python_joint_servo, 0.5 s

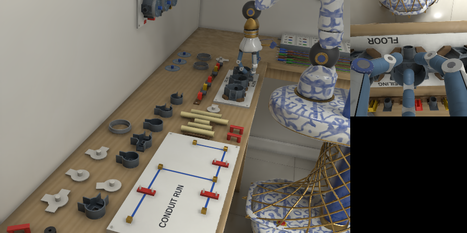R joints 13 1 12 133 0 53 -58, 332 -6 87, -12 0 -99, 54 84 -6, 22, tips 0 -19 146, 16 9 146, -16 10 147. Torso joints 490. Base. Camera 255 1476 655, 22 -84 -49, -96 -28 5
arm.servo_j([0.231, 0.023, 0.210, 2.318, -0.004, 0.921, -1.010])
arm.gripper.move(0.022)
arm.move_thumb(0.000, -0.019, 0.146)
arm.move_index(0.016, 0.009, 0.146)
arm.move_middle(-0.016, 0.010, 0.147)
torso.move(0.490)
base.move(0.000, 0.000, 0.000)

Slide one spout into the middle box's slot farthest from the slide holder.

arm.servo_j([0.234, -0.028, 0.206, 2.370, 0.005, 0.830, -1.060])
arm.gripper.move(0.010)
arm.move_thumb(0.000, -0.013, 0.147)
arm.move_index(0.012, 0.007, 0.147)
arm.move_middle(-0.010, 0.006, 0.147)
